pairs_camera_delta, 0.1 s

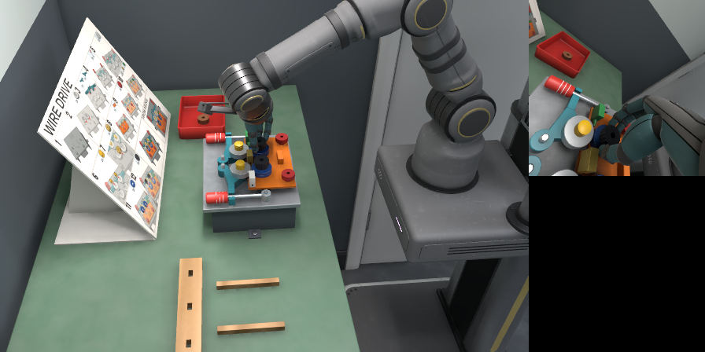R -10 -70 1065, 0 76 66, 35 -62 71, 27, tips 13 19 105, 20 58 105, 6 59 105. Base. Camera 1583, 0 -76 -66

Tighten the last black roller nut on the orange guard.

position x=+0 y=+0 z=+0 rotation rx=+0.0 ry=+0.0 rz=+0.1 grip=-17 thumb thumb_x=+0 thumb_y=+7 thumb_z=-1 index index_x=+0 index_y=-4 index_z=+0 middle middle_x=-1 middle_y=-2 middle_z=+0 | base forward=+0 left=+0 turn_left=+0.0
